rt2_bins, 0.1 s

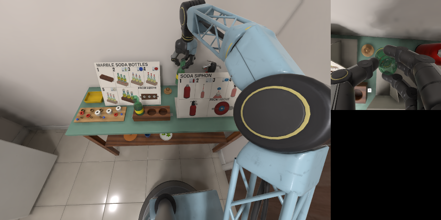R 130 899 268, 5 31 -95, 100 -8 2, 30, tips 0 -25 175, 30 4 176, 0 28 179, -30 3 175. Base. Head 83 55. Camera -52 276 675, 7 56 -82, 99 -12 0

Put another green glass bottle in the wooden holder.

0 116 119 138 128 128 131 228 128 128 128 128 128 128 128 128 128 128 128 128 128 128 128 128 128
